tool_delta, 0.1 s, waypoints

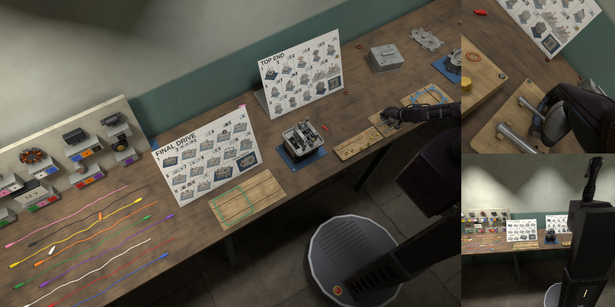R 664 1404 911, 3 100 1, -49 0 87, 0, tips 15 30 90, 16 47 91, 5 36 56, -8 33 51, -18 33 46. Base. Camera 1407, -5 88 48, 100 5 0

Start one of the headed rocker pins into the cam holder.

R500500494500500499501t501505498i501494497m500500498r500500499l500500498 B500500500
